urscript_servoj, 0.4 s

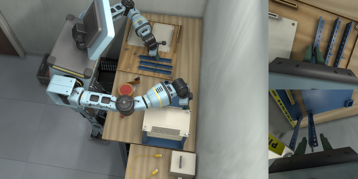R joints 108 6 -84 43 -103 79 -147, 695 -89 225, 34 4 -94, -9 100 1, 46. L joints 57 64 -60 120 -129 76 57, 435 325 29, 32 1 -95, 7 -100 1, 13. Torso joints 486. Base. Camera 587 -849 1778, -13 44 -89, 97 24 -2
servoj([1.8802, 0.1047, -1.4590, 0.7542, -1.8040, 1.3868, -2.5705]) # right
rq_move(149) # right
servoj([1.0003, 1.1250, -1.0498, 2.0883, -2.2457, 1.3246, 0.9904]) # left
rq_move(225) # left
set_torso([0.486])
set_base([0.000, 0.000, 0.0000])

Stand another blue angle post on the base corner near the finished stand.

servoj([0.9914, 1.1213, -1.0539, 2.0813, -2.2578, 1.3140, 0.9913]) # left
set_base([0.000, 0.000, 0.0001])
